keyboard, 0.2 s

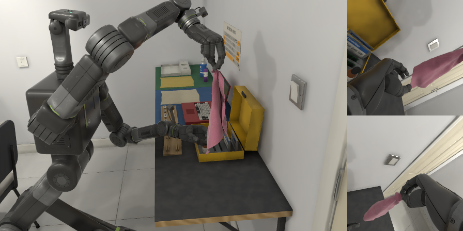R 116 252 916, 12 98 -13, 70 -17 -69, 0, tips 17 49 121, 24 55 124, 6 54 124, -10 43 56, -22 42 51. L 78 553 996, 18 -12 -98, -98 0 -18, 23, tips 15 -28 125, 24 -66 125, 6 -66 125, -10 -40 67, -21 -39 60. Base. Camera 713, -2 41 91, 100 5 0

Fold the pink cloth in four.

R> r10 i1 L> d2 f2 s7 k2 l1
